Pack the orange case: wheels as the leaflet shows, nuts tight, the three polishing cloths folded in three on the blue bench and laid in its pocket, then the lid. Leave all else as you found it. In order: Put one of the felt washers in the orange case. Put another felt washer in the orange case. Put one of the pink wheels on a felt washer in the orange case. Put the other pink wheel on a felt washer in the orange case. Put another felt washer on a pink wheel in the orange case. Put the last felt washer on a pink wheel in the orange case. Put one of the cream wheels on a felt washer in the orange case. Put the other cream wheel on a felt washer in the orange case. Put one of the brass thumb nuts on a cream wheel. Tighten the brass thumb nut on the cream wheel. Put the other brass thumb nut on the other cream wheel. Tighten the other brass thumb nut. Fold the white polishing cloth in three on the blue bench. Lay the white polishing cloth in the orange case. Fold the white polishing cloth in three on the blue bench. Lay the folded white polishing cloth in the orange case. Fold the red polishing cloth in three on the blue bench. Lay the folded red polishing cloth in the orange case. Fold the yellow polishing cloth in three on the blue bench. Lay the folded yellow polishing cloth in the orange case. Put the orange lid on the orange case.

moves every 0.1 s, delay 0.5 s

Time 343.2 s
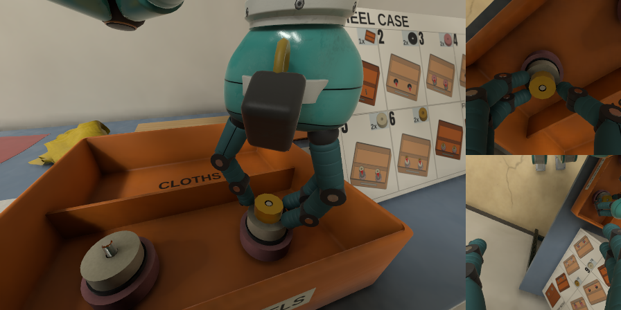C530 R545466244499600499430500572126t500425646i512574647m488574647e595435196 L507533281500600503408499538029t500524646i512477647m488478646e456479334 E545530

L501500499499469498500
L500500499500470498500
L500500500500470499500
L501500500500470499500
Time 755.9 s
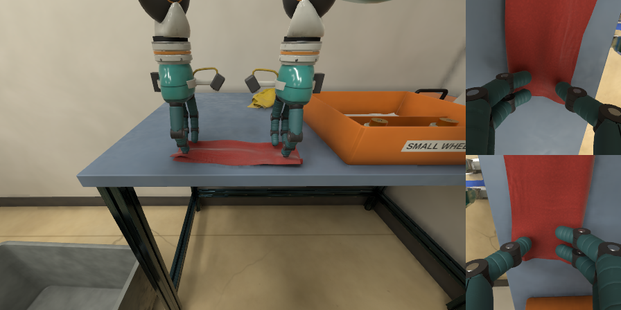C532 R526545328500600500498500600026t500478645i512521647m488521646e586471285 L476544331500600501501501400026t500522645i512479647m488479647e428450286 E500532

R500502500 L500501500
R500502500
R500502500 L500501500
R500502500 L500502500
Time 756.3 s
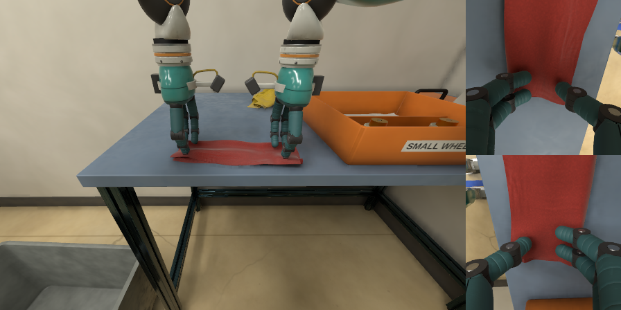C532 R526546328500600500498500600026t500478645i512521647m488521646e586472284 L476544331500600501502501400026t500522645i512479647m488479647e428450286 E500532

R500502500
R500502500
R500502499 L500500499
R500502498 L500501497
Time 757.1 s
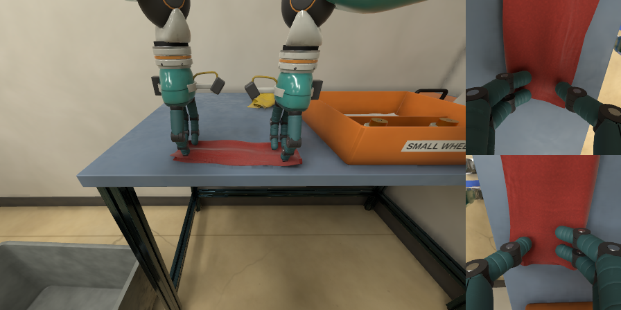C532 R526547327500600500498500600026t500478645i512521647m488521646e586473284 L476545331500600501501501400026t500522645i512479647m488479647e428450286 E500532

R501502493 L500502491
R501502493 L500502491
R501502494m500499501 L501502491
R500502494 L501501491
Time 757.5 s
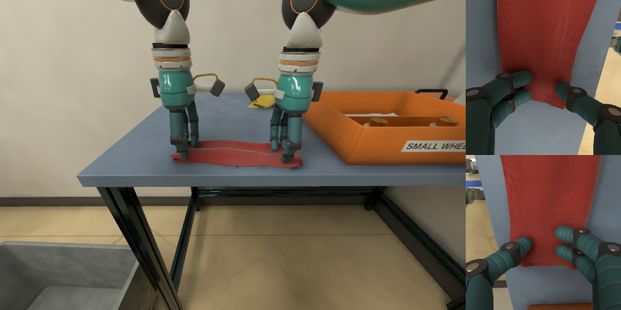C532 R526548326500600500499500600026t500478645i512521647m488521646e586473284 L476546329500600501501501400026t500522645i512479647m488479647e428450286 E500532

R500502493i500499500 L500500491
R501502493 L500501491
R501502494 L500501492
R501502495 L500501493
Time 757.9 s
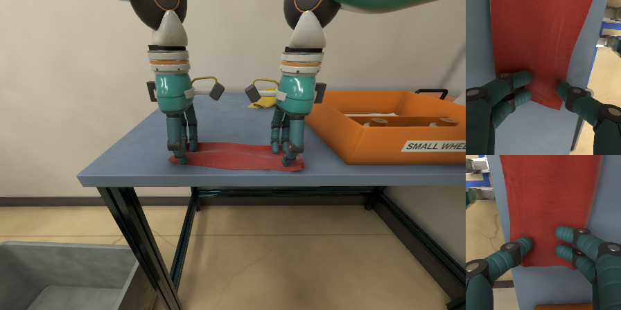C532 R526548324500600500499500600026t500478645i512521647m488521646e588473284 L476547325500600501502501400026t500522645i512479647m488479647e426449285 E500532

R501502496 L500501495
R500502497 L500501497
Rm500501500 L500502499
Ri500500499 Li500501500
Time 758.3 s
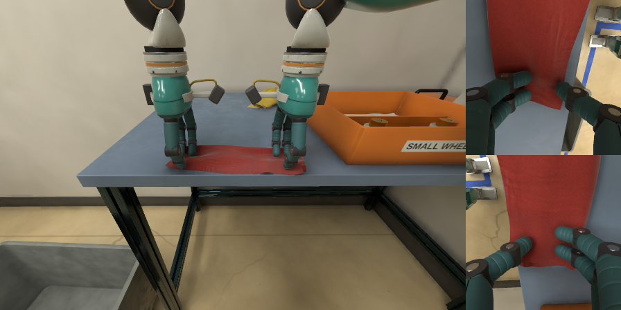C532 R526548321500600500498500600025t500478645i512521647m488521647e589473283 L476547321500600501502501400026t500522645i512479647m488479647e425447285 E500532

hold
R501502499
Ri500501500
hold
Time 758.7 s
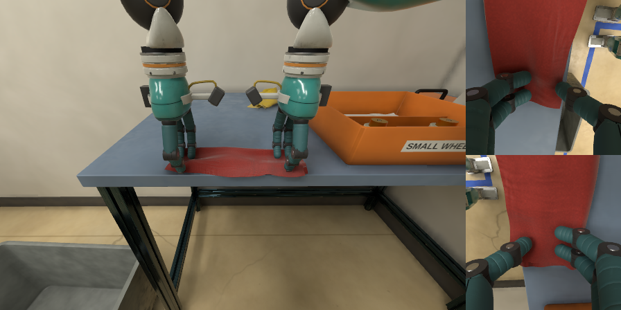C532 R526548320500600500498500600025t500478645i512521647m488520647e590473283 L476547319500600501502501400026t500522645i512479647m488479647e425446285 E500532

Rt500493501i500506501m500506500 L500501499t500505500i500495500m500494500
R501500500t500487501i500510501m500512500 L500499499t500514500i500484500m500484500
R501497499500500500500t500486500m500514499 L500497499500500500500t500520500i500474499m500474499
R500494499501500500500t500487500i500508501m500512500 L500494500501500500500i500477499m500474499
R500492500502500500500t500494500i500503500m500505500 L500491500502500500500i500489500m500488500
R500491499502500500500t500501500m500499501 L500490499502500500500i500499500m500499500
R500491498502500500500t500506499i500495499m500496500 L500491498502500501500i500503500m500505500
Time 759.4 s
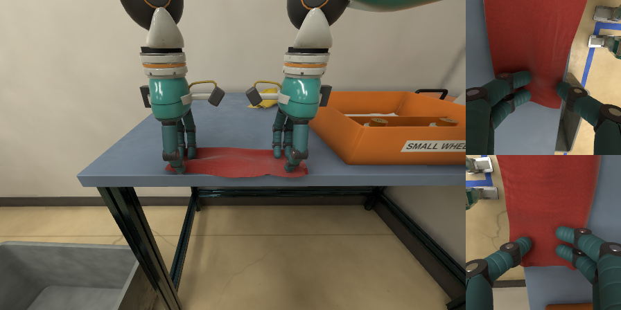C532 R526548319500600500498500600029t500477645i512523646m488523646e590473283 L476547319500600501502501400030t500525645i512477647m488477646e425446285 E500532

R500493498504500500500t500513498i500491498m500492499 L500494497504500501500i500503500m500504500
R500495497505500500500t500502500i500498500m500498500 L500496496505500500500
R500497495506500500500i500504500 L501497495506500500500
R500498495507500500500t500496501i500506501 L500497495507500500500
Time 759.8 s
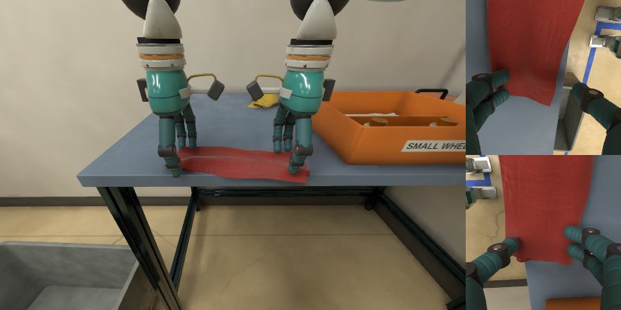C532 R527545319500600502498498600053t500463646i512531647m488535646e591471283 L476544318500600503502503400071t500542645i512455646m488453646e424444284 E500532

R501498495507501500500 L500497495508500500500
R500498494507501500500 L501498494508500500500e505486496
R500497493508500500500 L501498494509500500500
R501497493509500500500 L500497493509500500500
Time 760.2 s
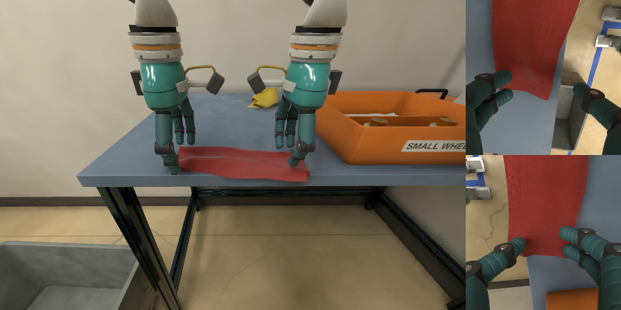C532 R526542317500600510498490600042t500470645i512527646m488530646e593469282 L476541317499599510502510401068t500543645i512458646m488457646e424439282 E500532

R500497494509500500500 L500496493509500500500
R500498493508500500500 L500497493509500500500e506491497
R501499494509500500500e503497498 L501498494509500500500e507493498
R501499494509500500500 L501500495509500501500e505498500
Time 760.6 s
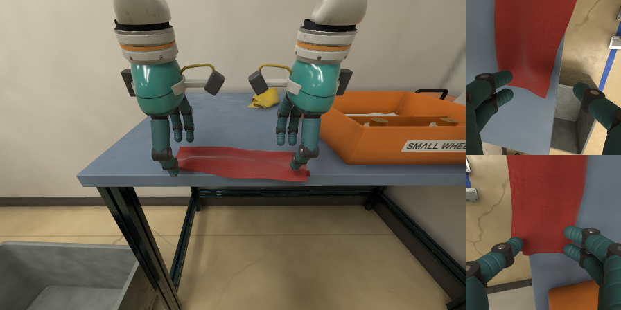C532 R526541315500598519499481598046t500468645i512531647m488531647e596468281 L476540315499598521502521402068t500543645i512458646m488457646e425434281 E500532

R500500495509500500500 L500501496509500501500e504502501
R500503495508500500500 L500502496509500500500e503504503
R499504496508500500500 L500502496509500500500e502506504
R500504496509500500500 L500503497509500500500e502509505
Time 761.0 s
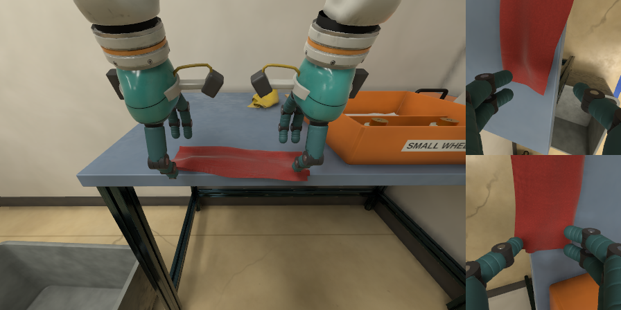C532 R527539313500595532499468595046t500468645i512531647m488531647e598467279 L476538312499594534501534406068t500543645i512458646m488457646e427429279 E500532

R500502496510500500500 L501501498510500500500
R500504495509500500500 L501503496509500500500
R500504496508500499500 L501503496509500500500
R500503497508500500500 L500502497509500500500
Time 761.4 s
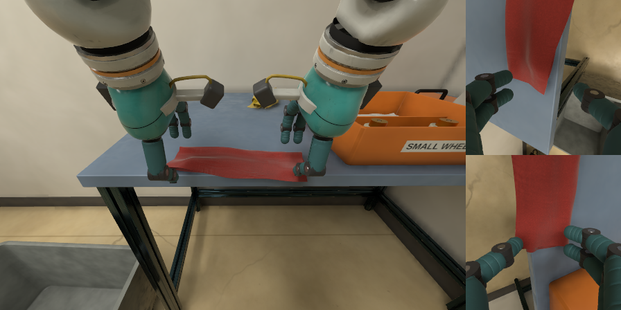C532 R527540311499590544499456590046t500468645i512531647m488531647e599468279 L476539310499588547501547412068t500543645i512458646m488457646e429430279 E500532

R500504496509500500500 L500502497509500500500
R500504495509500500500 L500503497509500500500
R500503496509500500500 L500503496509500500500
R501503496509500500500 L500503496509500500500
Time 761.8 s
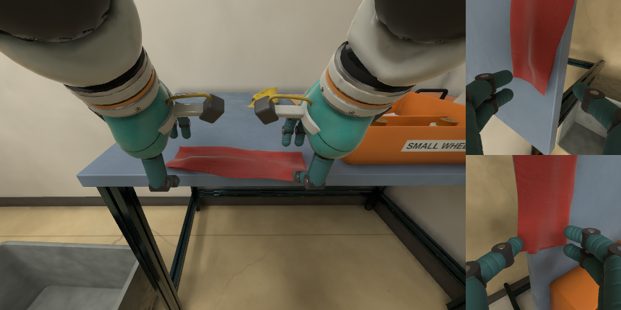C532 R527541309500582558499442582046t500468645i512531647m488531647e599472279 L477540309498580560501560420068t500543645i512458646m488457646e431435282 E500532

R500504496509500500500 L500503497509500500500
R500504496509500500500 L500504497509499500500
R500505497509500500500e494510501 L500506497509499500500
R500506497509500500500 L500508497509500500500
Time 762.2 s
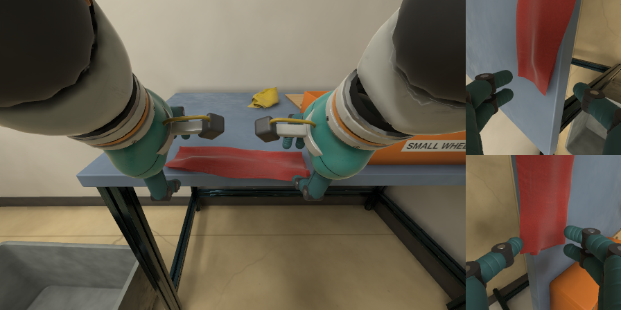C532 R527542307499573568499432573046t500468645i512531647m488531647e598477279 L476540308499571570501570429068t500543645i512458646m488457646e434441285 E500532

R500508498508500500500 L500509498509500500500
R500510499508500500500 L500510499509500500500
R500509499507500500500 L501510499508500500500
R500508499507500500500 L500511500506500500500
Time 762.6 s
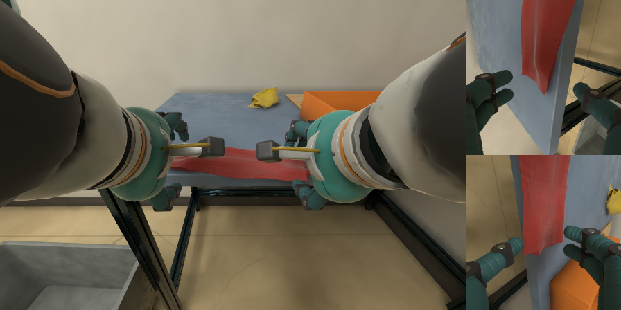C532 R527544306499563578499422563046t500468645i512531647m488531647e596482279 L477542307498561579501579439068t500543645i512458646m488457646e439449287 E500532

R500507501506500500500 L500512503
R500507503504500500500 L500512505501500500500
R500505507502500500500 L500511506
R500505509 L500510507
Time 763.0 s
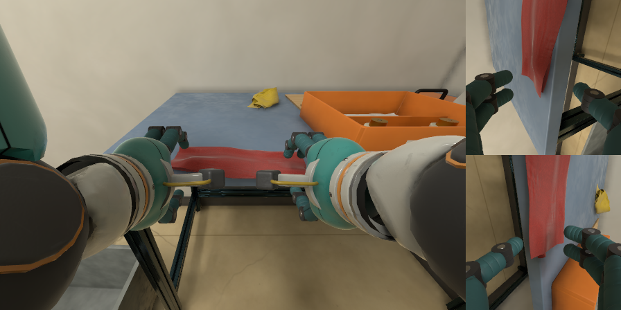C532 R527547306499554584500416554046t500468645i512531647m488531647e594487279 L477546306498551586501586449068t500543645i512458646m488457646e443456288 E500532

R500504509 L500508507
R500503508e499497502 L499505507
R500502506e498496502 L499503506
R500502505 L500502505
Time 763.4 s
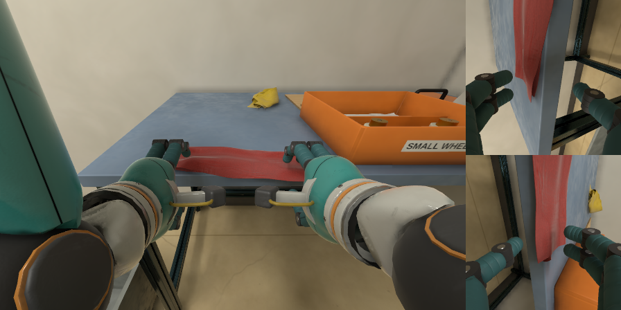C532 R526550307499548588500412548046t500468645i512531647m488531647e592492278 L477550308498547588501588453068t500543645i512458646m488457646e445463289 E500532

hold
hold
hold
hold
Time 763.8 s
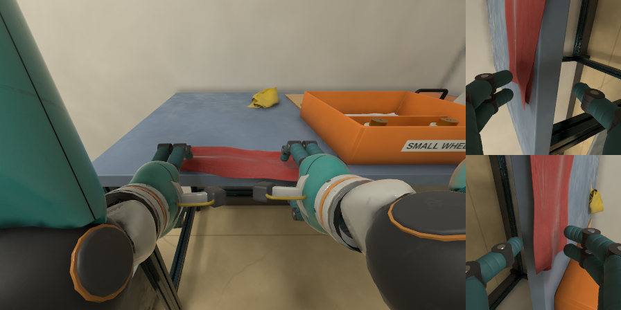C532 R527551310499548588500412548046t500468645i512531647m488531647e592492278 L476553311498547588501588453068t500543645i512458646m488457646e445465289 E500532

L500501500
R500501499501500500500
R500502497 L500503501e505500500
R500503496 L500504501501500500500e508500500
R499504497 L500504501e506501499
R499504498 L500504500e504502500
